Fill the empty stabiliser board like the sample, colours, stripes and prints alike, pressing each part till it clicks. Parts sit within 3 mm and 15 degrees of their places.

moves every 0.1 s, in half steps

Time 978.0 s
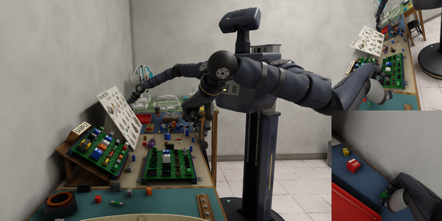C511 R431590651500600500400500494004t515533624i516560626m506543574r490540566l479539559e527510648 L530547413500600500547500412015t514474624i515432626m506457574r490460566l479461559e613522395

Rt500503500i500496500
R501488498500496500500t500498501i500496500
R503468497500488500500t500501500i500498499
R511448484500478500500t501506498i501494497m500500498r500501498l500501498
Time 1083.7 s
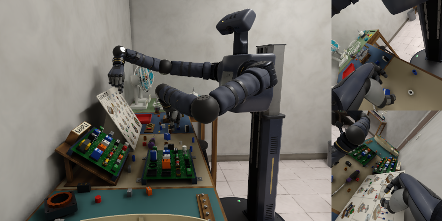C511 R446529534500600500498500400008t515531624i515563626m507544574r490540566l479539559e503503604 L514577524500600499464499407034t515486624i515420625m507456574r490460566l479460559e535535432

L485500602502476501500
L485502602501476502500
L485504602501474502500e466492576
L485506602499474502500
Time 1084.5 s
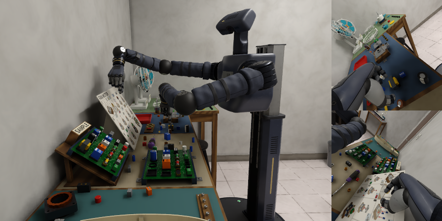C511 R446529534500600500498500400008t515531624i515563626m507544574r490540566l479539559e503503604 L508579564501600500496500400034t515486624i515420625m507456574r490460566l479460559e523536464

L495516524
hold
L500502500500498500500
hold
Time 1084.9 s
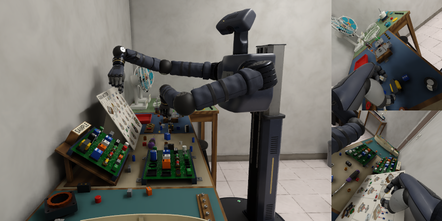C511 R446529534500600500498500400008t515531624i515563626m507544574r490540566l479539559e503503604 L507582569500600500501500400034t515486624i515420625m507456574r490460566l479460559e523537467

hold
L507504498499502502500
L514510496499504502500
L511522497500504500500
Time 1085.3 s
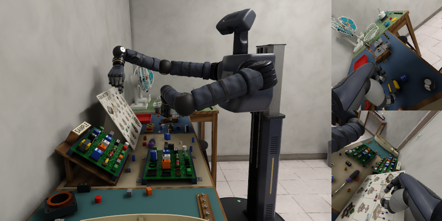C511 R446529534500600500498500400008t515531624i515563626m507544574r490540566l479539559e503503604 L508582568500600500501500400034t515486624i515420625m507456574r490460566l479460559e523537466

L504528499t500495500i500504500
L500522500t500494500i500505500
L500514500t500494500i500505500
Lt500496500i500505500
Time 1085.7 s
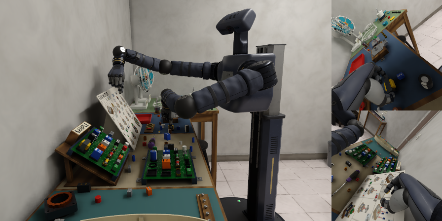C511 R446529534500600500498500400008t515531624i515563626m507544574r490540566l479539559e503503604 L509588568500600500499500400026t515482624i515424625m507456574r490460566l479460559e524540466

Lt500501500i500505500
Li500501500
Lt500495499i501505499
L501496498t500489499i501510498m500500497r500500497l500500498
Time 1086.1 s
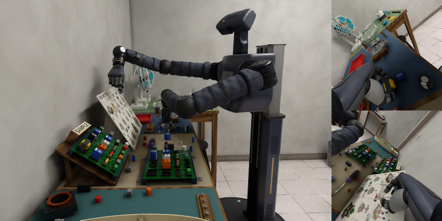C511 R446529534500600500498500400008t515531624i515563626m507544574r490540566l479539559e503503604 L509588568500600500499500400024t515481624i515427625m507456574r490460566l479460559e524540466

L499480496t501486498i502513497
L498458491t501488498m500500497r500500497l501500497
L498438472t501487498i502513498m500500497r500500497
L493430450499500498500i501513498m500500497l501499498e494456455
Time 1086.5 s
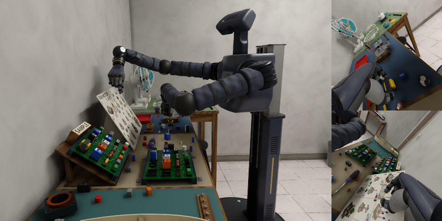C511 R446529534500600500498500400008t515531624i515563626m507544574r490540566l479539559e503503604 L509577563500600500499500400023t515480624i516428625m507456570r490460562l479460556e523536463

L488438426t501488498m500500497r500500497l500499498
L487452407499500498500m500500497l500500498
L485468398i501512497m500500497r500499497l500500498
L484480396497502497500m500500497l500499498
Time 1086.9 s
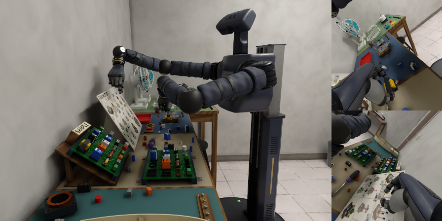C511 R446529534500600500498500400008t515531624i515563626m507544574r490540566l479539559e503503604 L506568543501600499499499400023t515480624i515428625m507456566r490459559l479460553e526530447

L485490394
L485494394499500498500m500499498r500499498l500499498
L485498392499500498500e544494425
L483500391497500497500e544490432
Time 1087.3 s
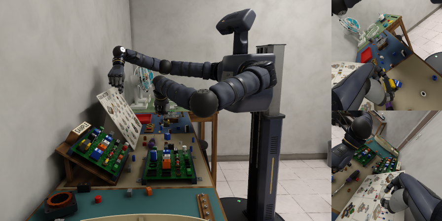C511 R446529534500600500498500400008t515531624i515563626m507544574r490540566l479539559e503503604 L502567518503600498499498400023t515480624i515428625m507455563r490458556l478458551e535529429

L483498393m500500499r499499499e547494438
L484498396499500498500e547494445
L485500394
L483500393497500497500
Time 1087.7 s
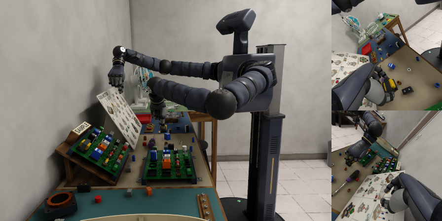C511 R446529534500600500498500400008t515531624i515563626m507544574r490540566l479539559e503503604 L499567494504600497499497400023t515480624i515428625m507455563r490457556l478458551e546528416

L485500394
L485498394
L485498394499500498500e533486472
L483498393497500497500
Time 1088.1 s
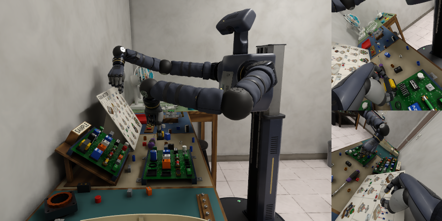C511 R446529534500600500498500400008t515531624i515563626m507544574r490540566l479539559e503503604 L496567470506600496499496400023t515480624i515428625m507455563r490457556l478458551e555527409

L483500393
L485500394499500498500
L485500394497502497500
L484502396
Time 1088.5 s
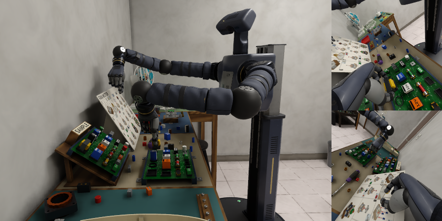C511 R446529534500600500498500400008t515531624i515563626m507544574r490540566l479539559e503503604 L493567449507600495498495400023t515480624i515428625m507455563r490457556l478458551e560525406

L484510398e499490498
L484520402499500498500e498490501
L488530424
L493540452496500499500
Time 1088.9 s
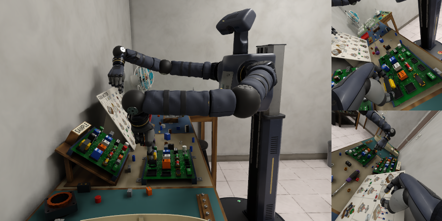C511 R446529534500600500498500400008t515531624i515563626m507544574r490540566l479539559e503503604 L490573427509599495498495400023t515480624i515428625m507455563r490457556l478458551e559524406

L496538478
L499530496
L499514502
hold
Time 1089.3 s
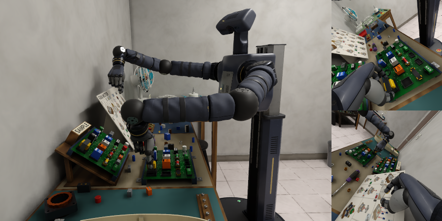C511 R446529534500600500498500400008t515531624i515563626m507544574r490540566l479539559e503503604 L489579425509599493498493400023t515480624i515428625m507455563r490457556l478458551e558527407

hold
hold
L500504500
L500508500500498500500
L498508501
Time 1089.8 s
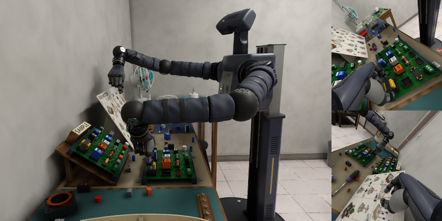C511 R446529534500600500498500400008t515531624i515563626m507544574r490540566l479539559e503503604 L489580425509599493499493400023t515480624i515428625m507455563r490457556l478458551e558527407

L497506503
L499506504503500503500
L500504500506500508500
L505500497509500511500
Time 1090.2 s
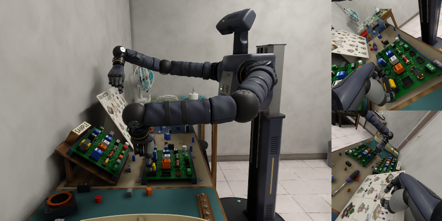C511 R446529534500600500498500400008t515531624i515563626m507544574r490540566l479539559e503503604 L489581425505600496499496400024t516480624i515428625m507455563r490457556l478458551e559528406

L507500496509500513500
L505500495506500508500
hold
hold
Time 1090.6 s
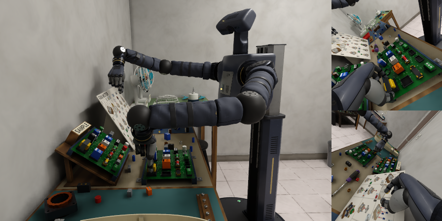C511 R446529534500600500498500400008t515531624i515563626m507544574r490540566l479539559e503503604 L489581425500600500499500400024t515480624i515428625m507455563r490457556l478458551e563529405

L500500500t501491499i501509499
Lt500497500i500503500
Lt500501500i500499500
Lt500502500i500498500
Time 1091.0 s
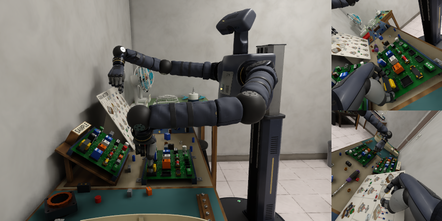C511 R446529534500600500498500400008t515531624i515563626m507544574r490540566l479539559e503503604 L489581425500600500499500400026t515481625i515426625m507455563r490457556l478458551e563529405

Lt500503500i500497500
Lt500503500
hold
Li500499500m500501505r500500503l501502502
Li500499500m500501506r500501504l501502505
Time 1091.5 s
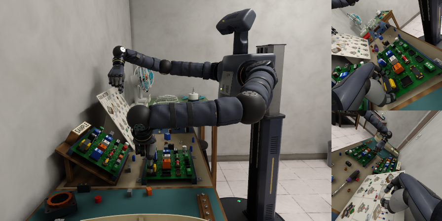C511 R446529534500600500498500400008t515531624i515563626m507544574r490540566l479539559e503503604 L489581425500600500499500400030t515484625i515424625m507456564r490458556l478459551e563529405

Li500499500m500500506r500502507l500501504
L502496501i500499500m500500506r500501504l500501503
L502482501m500500505r500499503
L500468500m500501504r500500502l500500502
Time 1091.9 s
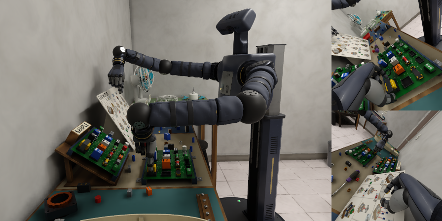C511 R446529534500600500498500400008t515531624i515563626m507544574r490540566l479539559e503503604 L489578425500600500499500400030t515484625i515423625m507456573r490459563l478461556e563528404

L499472502r500500502l501500502
L501482502
Lr500500502l501500502
hold
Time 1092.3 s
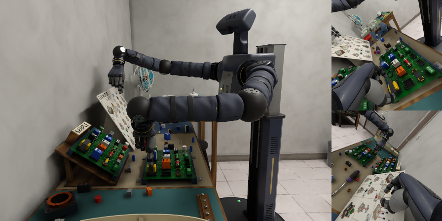C511 R446529534500600500498500400008t515531624i515563626m507544574r490540566l479539559e503503604 L490575425500600500499500400030t515484625i515423625m507457574r490459565l479461559e563527404

Lt500495500i500504500r500501501
Lt500488500i500512500
Lt500488500i500512500
Lt500497499i501503499
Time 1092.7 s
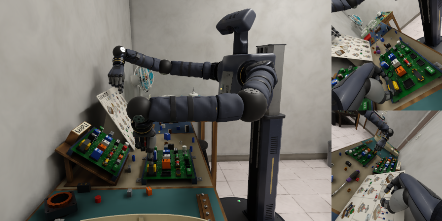C511 R446529534500600500498500400008t515531624i515563626m507544574r490540566l479539559e503503604 L490575425500600500499500400014t515474625i515433626m507457574r490460566l479461559e563527404

Lt500493498i501507498m500500498r500500498l500500498
Lt500501500i500501500m499500500r500500501l500500501
L500500500t500497500i500505500m499500500r500500499l501500500
Lt500496499i500505499m500500497r500500497l500499498
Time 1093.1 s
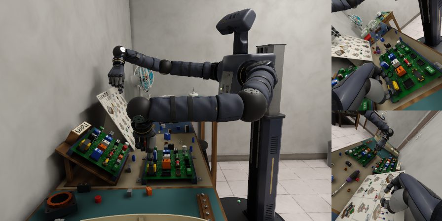C511 R446529534500600500498500400008t515531624i515563626m507544574r490540566l479539559e503503604 L490575425500600500499500400010t515472624i516436625m506457573r490460565l479461559e563527404

Lr500500497l501500497
Lt500501500i500498500m500499502r500500501l500500501
Lt500499500i500501500m500500502r500500501l500501501
Lt500498500i500502500m500499498r500499498l500500499
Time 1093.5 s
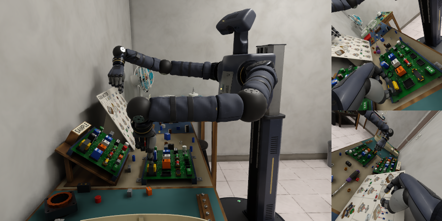C511 R446529534500600500498500400008t515531624i515563626m507544574r490540566l479539559e503503604 L490575425500600500499500400008t515470623i516438624m506457573r490460565l479461558e563527404

Lm500500497r500500497
Lt499502501i499496501m500500503r500500502l500500502
Lm500501504r500500502l500500502
L500500500m500500502r500500502
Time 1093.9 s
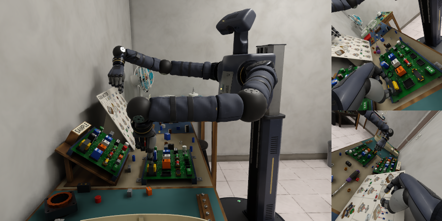C511 R446529534500600500498500400008t515531624i515563626m507544574r490540566l479539559e503503604 L490575425500600500499500400008t515470624i515436625m507457574r490460565l478461559e563527404

L500502500m500499501r500500502l501500501
hold
Lr500500501
L500502500
hold
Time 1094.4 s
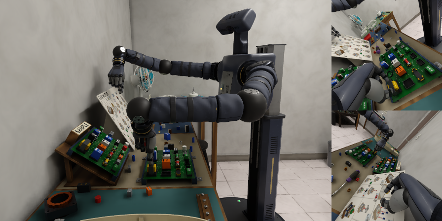C511 R446529534500600500498500400008t515531624i515563626m507544574r490540566l479539559e503503604 L489576425500600500499500400010t515471624i515436625m507456574r490460566l479461559e563527404

hold
L500502500
L500506500
L500512500
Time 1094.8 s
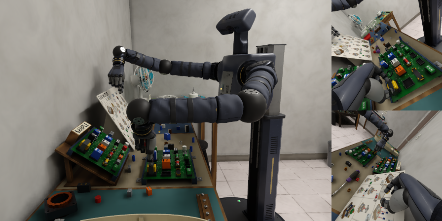C511 R446529534500600500498500400008t515531624i515563626m507544574r490540566l479539559e503503604 L489577425500600500499500400010t515471624i515436625m507456574r490460566l479461559e563527404

L501526498
L501542496t500497500i500502500
L502544494t501493499i501505499m500500497r500500497l500500498
hold
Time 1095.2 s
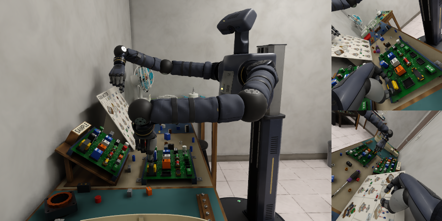C511 R447529535500600500498500400008t515531624i515563626m507544574r490540566l479539559e503503604 L489577425499600500500500400010t515471624i515436625m507456573r490460565l479461558e563528404

Lm500500497r500500497l501500497
Lm500500497r500500497
L502540494
L501518496t500495499i500504499m500500499r500500499
L501496496t500499500i500500501m500500502r500500502l500500502
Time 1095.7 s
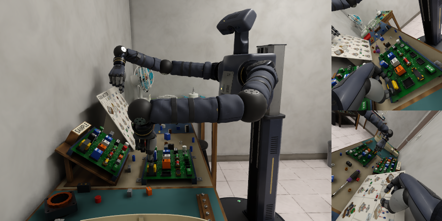C511 R447529535500600500498500400008t515531624i515563626m507544574r490540566l479539559e503503604 L489577425499600500499500400010t515471624i515436625m507456569r490460562l480461556e563528404

L498486485501494498500t501503501i500496501r500499504e504486495
L495480465502486501500t500507501i499493501
L495486438501478502500m499500502r500500502l500500502
L491502421500472500500t500503500
